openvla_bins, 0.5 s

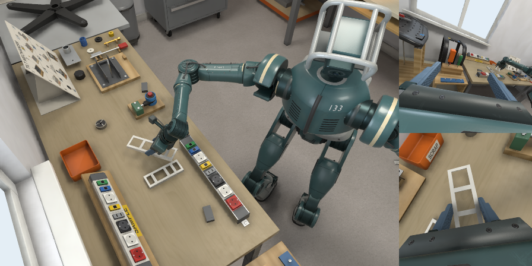R -193 56 1319, -56 33 76, 35 -74 58, 58. L 648 249 879, -98 21 -5, -21 -85 48, 110. Base. Camera 1893, -2 -62 -78

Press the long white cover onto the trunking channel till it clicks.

157 138 106 127 84 71 119 128 128 128 128 128 128 255 128 128 128
